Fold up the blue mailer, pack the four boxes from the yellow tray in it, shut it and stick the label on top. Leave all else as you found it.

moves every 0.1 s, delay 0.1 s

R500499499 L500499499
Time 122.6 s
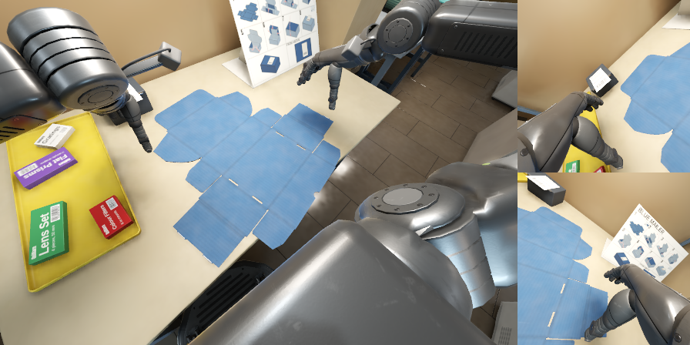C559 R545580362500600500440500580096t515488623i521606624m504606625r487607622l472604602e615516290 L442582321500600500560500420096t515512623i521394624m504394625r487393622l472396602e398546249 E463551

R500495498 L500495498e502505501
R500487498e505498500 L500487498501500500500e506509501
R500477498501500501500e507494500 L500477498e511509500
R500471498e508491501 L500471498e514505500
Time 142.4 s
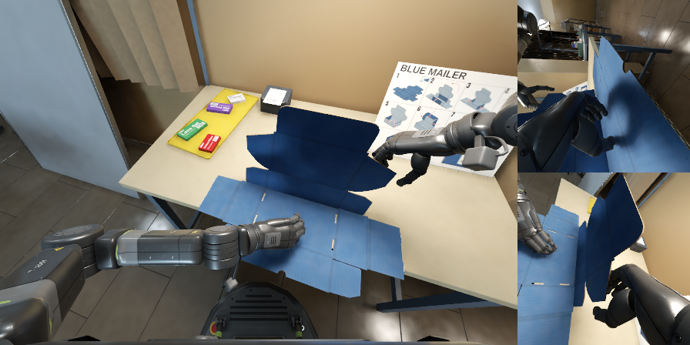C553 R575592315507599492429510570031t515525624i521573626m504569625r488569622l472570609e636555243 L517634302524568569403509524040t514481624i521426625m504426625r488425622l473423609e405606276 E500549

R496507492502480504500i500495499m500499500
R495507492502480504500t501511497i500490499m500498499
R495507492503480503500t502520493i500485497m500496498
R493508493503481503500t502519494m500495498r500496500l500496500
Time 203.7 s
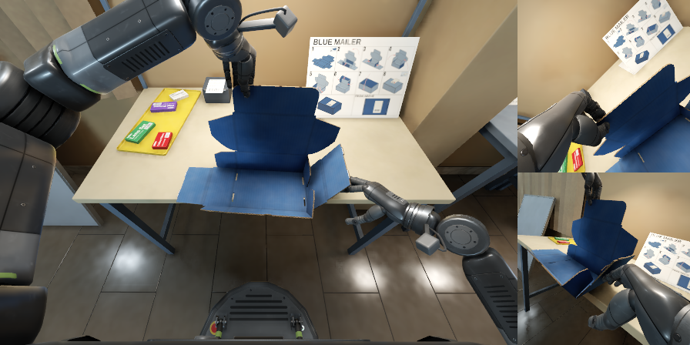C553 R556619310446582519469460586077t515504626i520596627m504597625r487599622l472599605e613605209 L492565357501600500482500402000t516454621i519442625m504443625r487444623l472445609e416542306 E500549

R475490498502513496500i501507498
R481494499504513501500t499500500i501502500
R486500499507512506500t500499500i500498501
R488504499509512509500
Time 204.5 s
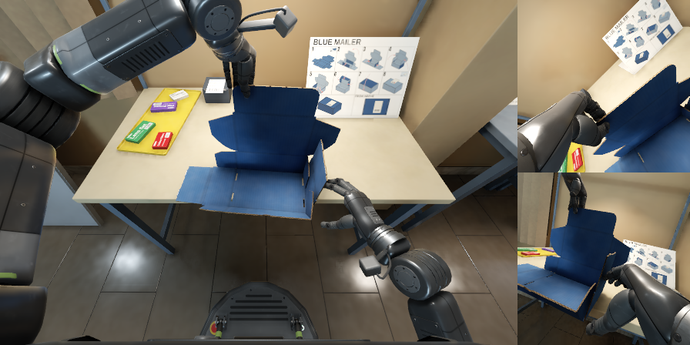C553 R543616309450571549504445584089t515495624i520598626m504599625r487600622l472599605e583619193 L492565357501600500482500402000t516454621i519442625m504442625r487444623l472445609e416542306 E500549

R488501501504516507500e437501481 L498507502
R488499502503518508500m500499500e429497484 L498507506497499501500
R488499503502517507500i501501499e433494488 L498508511495499501500
R492499508503512504500e459498499 L498508514494500501500
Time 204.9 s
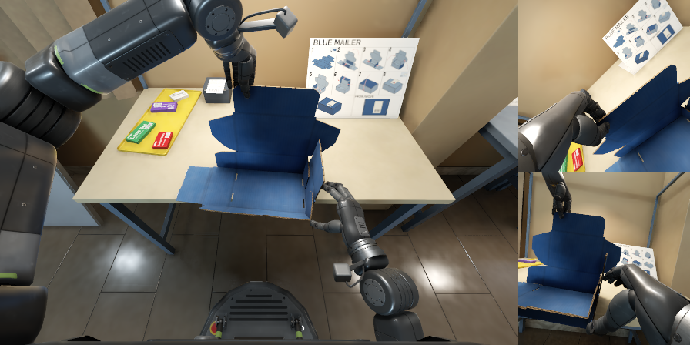C553 R538617310457562566530441575087t515496624i521597626m504599625r487599622l472599605e552618184 L492565358500600499483499402000t516454621i519442625m504442625r487443623l472445609e418542307 E500549

R497498514503506501500e487506510 L500508515493500501500
R501498519504502500500i501501500e504511516 L500509515493500501500
R501497520504501500500e507512518 L501509514494500501500
R500498519504501500500e506511518 L499508509496500501500
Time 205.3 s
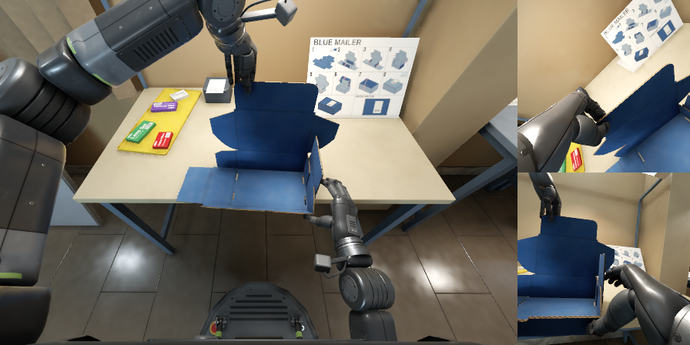C553 R537616314461558572538439570088t515495624i521598625m504598625r487599622l472599605e549620187 L492566363500600492482493402000t516454621i519442625m504442625r487444623l472445609e421541308 E500549

R499498517503501499500t500499500i500501500m500501500r500501500l500501500e507510517
R498497513502498494500i500502501e514509516
R496496509501495490500 Lt500481490m500505498r500500501
R496497505500495492500m500501500
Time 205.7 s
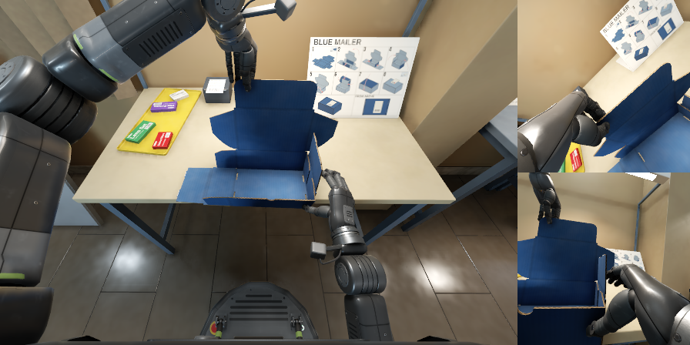C553 R537615321463556574536435567092t514493624i521600625m504599625r487599622l472599605e552624194 L492566365500600490482490402000t516454621i519442625m504443625r487444623l472445609e423541308 E500549

Rt501502501i500499500
R499499501500499499500t501503501 Lt501483492i501516494m500502500r501504498
R499500501i501499500
Rt501504501 Lt501483491i501517493m500503499r500500499
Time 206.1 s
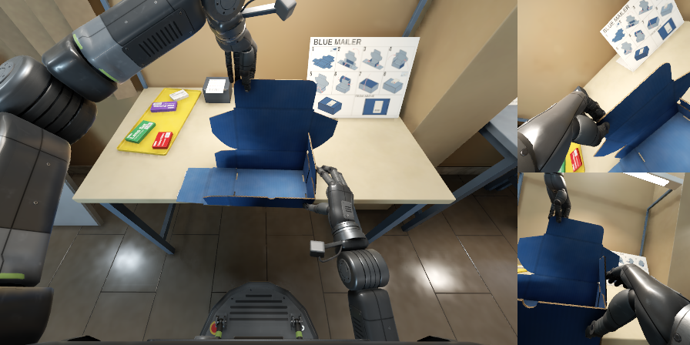C553 R536614321464558573529433568093t515492624i520600625m504599625r487600622l472599605e557625196 L492566365500600490482490402000t516454621i519442625m504443625r487444624l472445609e423541308 E500549

R498500502501500497500t500502501i501495500m500496500r500497500l500498501 L499507499
R497500503502500493500t500509502i500496501m500498500r500495500l500497501 L499507497499500501500t501482491r500501500
R496500504504500489500 L499506496500500501500t501483492i501516494m501502499r501506497
R496501505506499488500r500497500 L499506495501500500500t501482491m501503498r501503499
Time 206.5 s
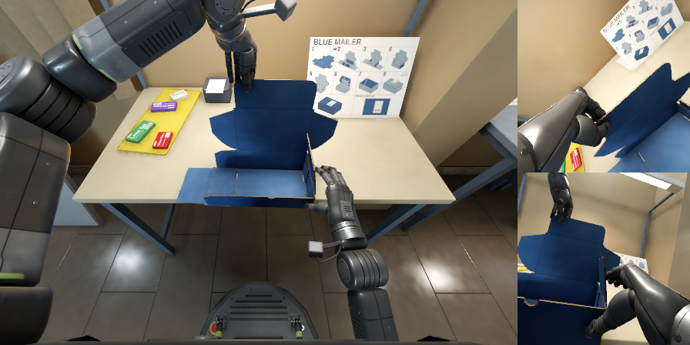C553 R536614322466559573526431568090t515492624i520597626m504597625r487597622l472596606e557625196 L492566364500600490483491402000t516454621i519442625m503443625r487444623l472445609e422541308 E500549

R496501505505499487500t500507501 L499506495501500500500r500501500
R496502504500500487500 L500506495
R495502504495501487500 L500506495500500501500
R494502503493501487500 L500506495501500501500
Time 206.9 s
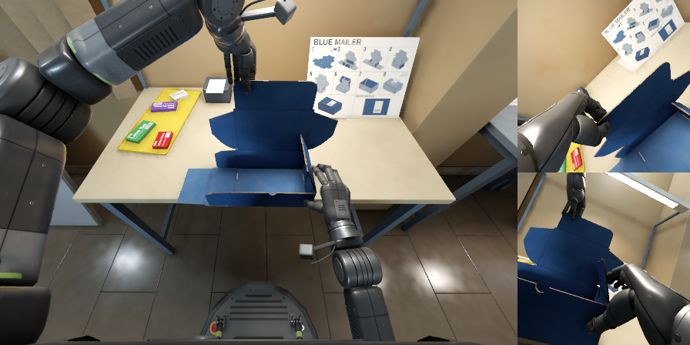C553 R536615323476560576513425564086t516497625i519597626m504597625r487594621l473592608e557626198 L492565362500600493483493402000t517454621i521442625m504443625r487445623l472445609e421541308 E500549

R494503503492502486500e495504512 L501506496t501482491i499517493m500503499r500499500
R494504503491505486500i502498500m500499500l500503499e489504513
R495505503490507486500e486505516 L501507500499501500500
R495505503489508485500e488506520 L501507500i498516494m500502500r501504498
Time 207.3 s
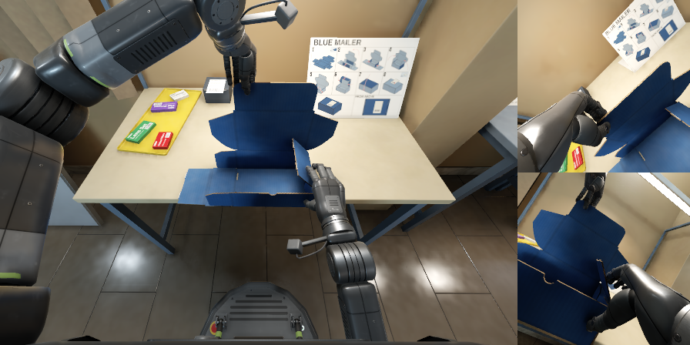C553 R534616323490571570503430571083t516499626i519598626m504597625r487594621l473592608e554627202 L492565361500600495484495401000t517454621i522442625m504443625r487445623l472445609e420541307 E500549

R496505503487508486500i501497501r500499500l500501500e492507526
R497505504485508488500t500503500m500499500e492507531
R499506504484507491500i501496501e492507535 Li499517493m500503499r500501500
R499507504482507492500i501496501e491507539
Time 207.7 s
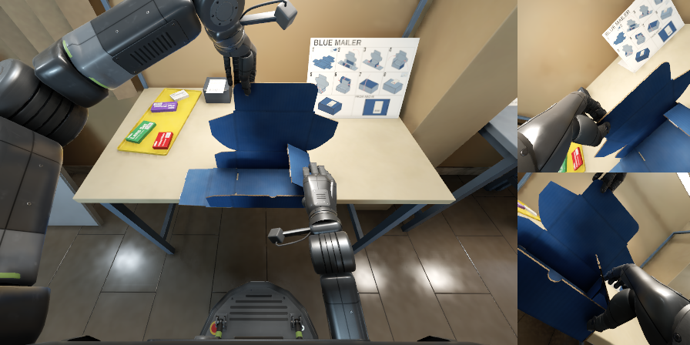C553 R533618324513582556500443582081t516501626i520598626m504596625r487593621l473595607e549631214 L492565361500600496483496402000t517454621i521442625m504443625r488446622l472445609e419541307 E500549

R500506503485506494500t500503500r500499500l500499500e492505534 L501507501
R500505502e495502520
R501504501496501498500m500499500
Rr500499500 Lm500503498r500499500
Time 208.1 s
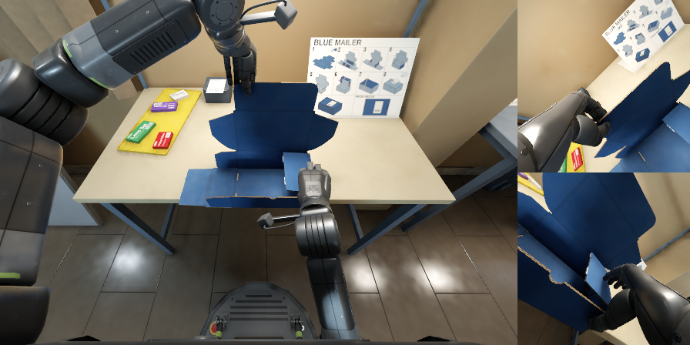C553 R533618324522588543501456590079t515502625i520597626m504596625r487593621l473593607e547632222 L492565361500600496483496402000t518455621i522442625m504443625r487446622l472445609e420541307 E500549

Rt500502500i500496500l500500501
hold
Rm500499500r500499500 Lt501483492i498516494m500502500r501505498
R503503501497495500500t500503500l500499501e518502507 L501507499
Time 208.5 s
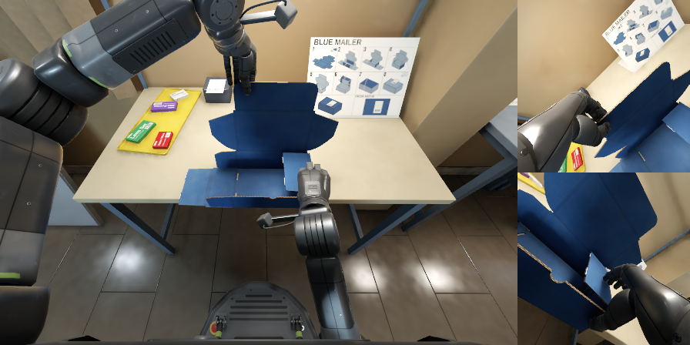C553 R533619324523588543501456590078t515503625i520597626m504595625r488592621l473594607e547632222 L492565361500600496483496402000t518454621i522442625m504443625r487445622l472445609e420541307 E500549

R506503500496487499500i501495501m500498500r500499500e547503517 L501507496500500501500t500482491i499516493m500503499r500502499
R508502499494481498500r500499500l500498501e568500523 L501507494501500501500
R509503499494479497500t499503500r500498500e565495521 L501506494501500501500r499500500
R509503500494479497500 L501506494501500501500
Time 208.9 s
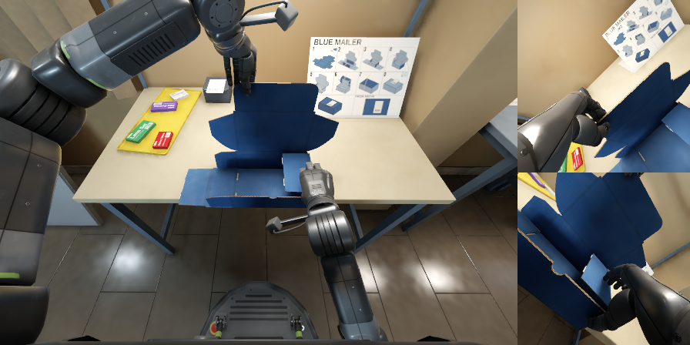C553 R535619324518589543487459590077t516504625i521597625m504594625r488591621l473591608e562632228 L492565359500600497483497402000t517455621i521442625m504443625r488446622l472445609e419541307 E500549

R508504500495480498500i500494501 L501506493501500500500
R508503500496480498500m500498500 L501506494501501500500
R507504500497481497500t500503500i500494500m500497500
R505504501498483498500t500504500i500493500r500499500l500499500
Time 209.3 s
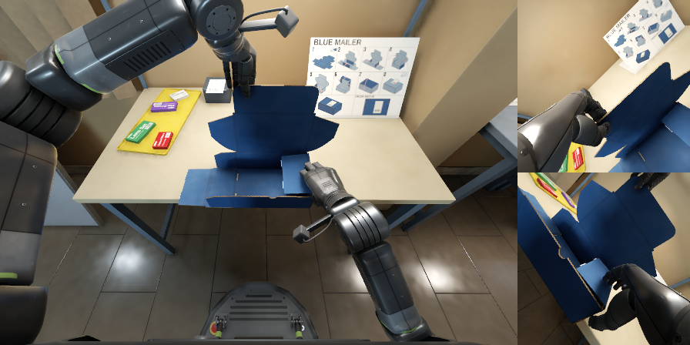C553 R537619324509590543462464585074t515506625i521596626m503594625r488590621l473591608e581629232 L492565357500600501483501401000t517455621i521442625m504443625r487446622l472445609e417542306 E500549

R503504502499487500500t500505500i500492501m501496501
R501504501499492501500t500507500i500491501m501495501r500498500l500498501
R500504500499497501500t500507499i501491500m501494500r500497500l500498501
Rt500507499i501491500m501494500r500497500
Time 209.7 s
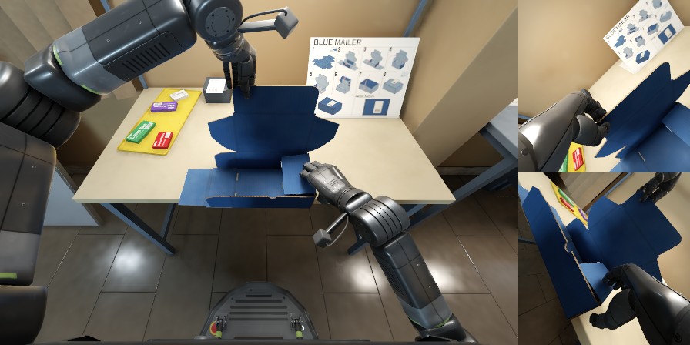C553 R538619325503590544447464577066t515511625i520593626m503592625r488589621l473590609e592624233 L492565357500600501483501402000t517455621i521442625m504443625r487446622l472445609e417542306 E500549

Rt500508499i501489500m501492500l500498500
R500500500500500500500t500510499i500487500m501489500 L500500500500500500500i499517493m500504498r501500501
Rt501511498i500486499m501489499r500499500
Rt501511498i500486499m500488499r500491500l500492500
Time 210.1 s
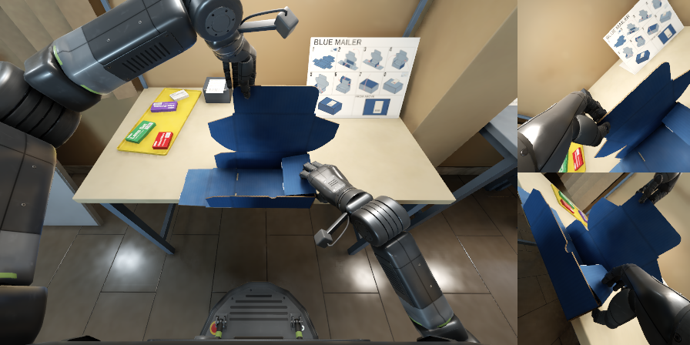C553 R538619325502589545447462576049t515521624i521585626m504586625r488586621l473587609e592624233 L492565357500600501483501401000t517455621i521442625m504443625r487445623l472445609e416542306 E500549

Rt502513497i500486499m500489499r500489500l500489500 Lt501483491i498516494m501502499r500502498
Rt502514497i500486499m500489499r500490500l500490500 L500500500
Rt502510498i500490499m500491499r500494500 Lt500482491i499516493m501503498r500499500
R501505498498500499500t503502500i500495500m500494500l500498500 L500502501499500501500m500504498r500501500
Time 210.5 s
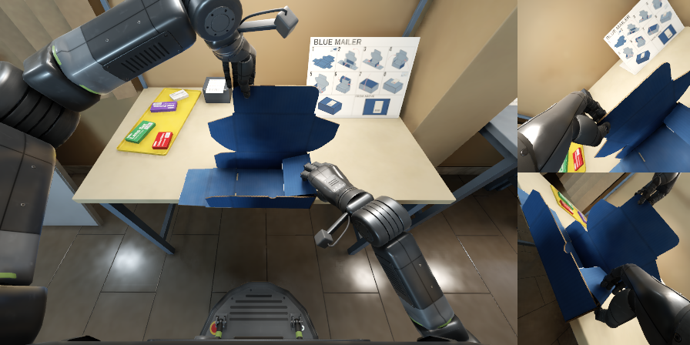C553 R538618325501589546447462576039t513525623i521578625m504581625r488576622l473577609e592624233 L492565357500600501483501401000t517454621i520442625m504443625r487446622l472445609e416542306 E500549

R501508497496499499500t503497501i500498500m500496500 L501504501498500501500
R502510498497496500500t503496501i500499500m500497500r500501500l500501500 L502504501t501483492i499516494m500502499r501505498
R501510500498492501500t502495501i500498500m500495500r500502500l500502500 Lt500482491m500503499r500501500
R501511502499489502500t501490500i500502500m501500500r500508500l500507500
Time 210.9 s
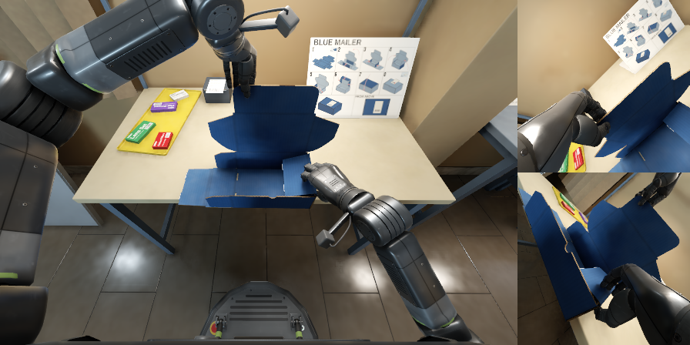C553 R538618325500589546445462574041t514524624i521578626m503581625r488573621l472575609e594623233 L492565357500600500483500401000t517455621i521442625m504443625r487446622l472445609e417542306 E500549

R501510504499487502500t500495500i500499500m501497500r500504500l500504500
R500511505498486502500t500493500i500502500m501499501r500505500l500505500 Lt501482491i501516493m500504498r500499500
R499510506496485501500t500498500i501500500m501497501r500501500l500501500
R498510506495484500500t500498500m501497501
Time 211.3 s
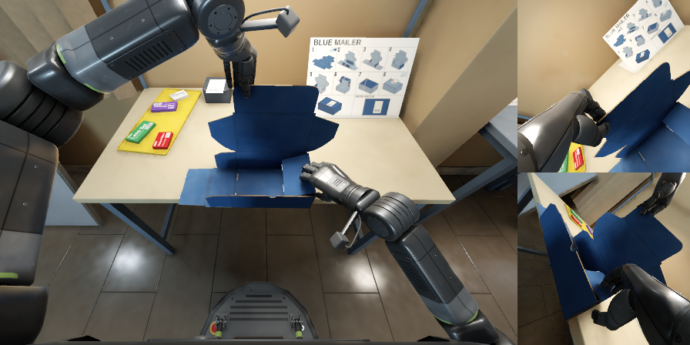C553 R538620326490588547434459563049t515516624i520579625m503582625r488579622l472581609e603618233 L492565357500600500483500401000t516454621i520442625m504443625r487445623l472445609e417542307 E500549

R499509506495484499500i501500500m501499501l500501500 L501504501t501483492i499516494m501502499r501504498
R499508506494483499500t500505500i500498500m500498500l500496500
R499507506494483499500t501508500i500496500r500499500 L501504500t501482491m501503499r500502499
R499507507494482498500t501508499r500499500
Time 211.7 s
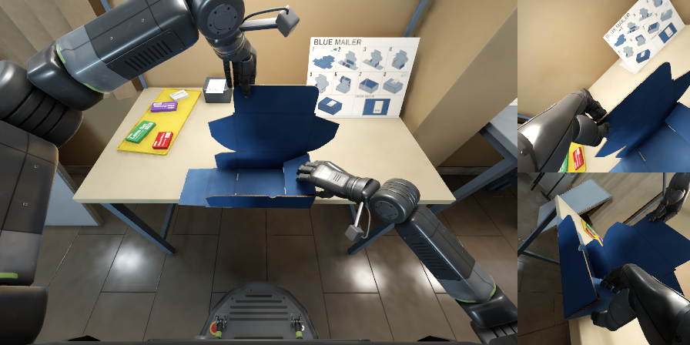C553 R536622328481590539422462549051t515515624i521580625m504583626r488581621l472582610e613609241 L492565357500600500483500401000t517455621i521442625m504443625r488446622l472445609e417542306 E500549

R500508508495481498500
R500508509495479497500t500505499i500496499m500496499r500499500l500497500
R500507510495478496500m500497500
R500507510495477495500i499496500m500497500r500498500
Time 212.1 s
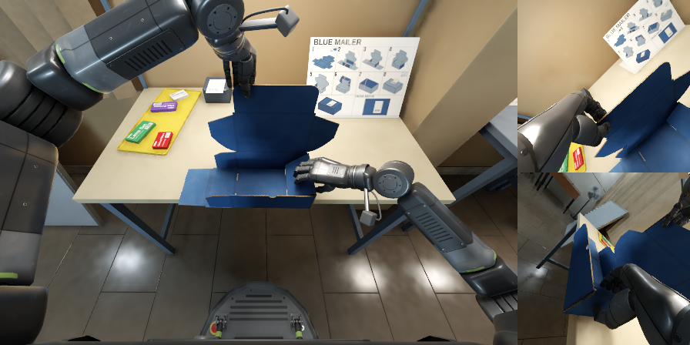C553 R536624330475593528410467529042t516522623i521577625m504581625r488580621l472577609e615603251 L492565357500600500483500401000t517455621i521442625m505443625r487446622l472445609e417542306 E500549

R499506509495476494500t500503500i499496500r500499500l500499500
R500505507496481494500l500499500 Li499517493m500504498r500501500
R501504504497490494500t500503500i500495500m500498500r500499500l500498500
R502504501497497494500t499505500
